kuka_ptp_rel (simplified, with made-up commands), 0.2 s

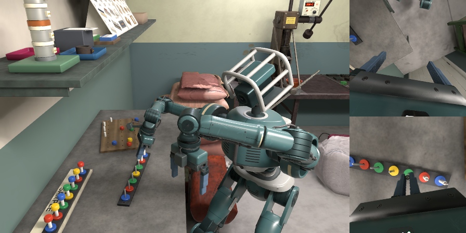R joints 93 90 -79 131 -100 94 67, 365 -392 80, 30 -17 -94, -47 -88 2, 11. L joints 124 12 -102 67 -58 99 -125, 492 43 232, 0 0 -100, 0 100 0, 110. Torso joints 238. Base. Camera 1004 509 752, -64 -66 -40, -72 70 0

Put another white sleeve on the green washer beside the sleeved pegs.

R: PTP_REL {A1 -2.03, A2 0.58, A3 -1.41, A4 0.64, A5 -2.17, A6 -2.58, A7 0.59}
R: GRIP(8.0)
